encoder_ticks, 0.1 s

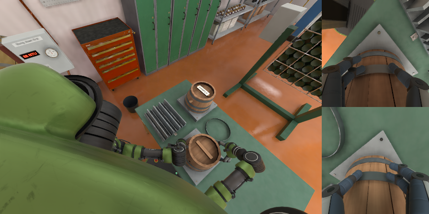R joints 25 -13 114 40 -87 128, 383 -266 108, -11 18 -98, -83 -56 -1, 57, tips 0 -39 145, 12 39 147, -12 31 146. L joints -65 -19 119 -39 -84 -95, 273 -34 107, 7 -18 -98, 96 29 1, 56, tips 0 39 146, 12 -39 147, -12 -30 145. Torso joints 699. Base. Camera 89 33 919, 44 25 -86, 50 -87 0
2332,1901,3344,2504,1058,3504,57,0,-39,145,12,39,147,-12,31,146,1308,1835,3397,1603,1093,965,56,0,39,146,12,-39,147,-12,-30,145,699,0,0,2048

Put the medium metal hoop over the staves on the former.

2331,1901,3377,2502,1036,3525,55,0,-39,146,12,39,147,-12,29,146,1309,1833,3429,1603,1075,947,55,0,40,146,12,-40,147,-12,-27,145,699,0,0,2048
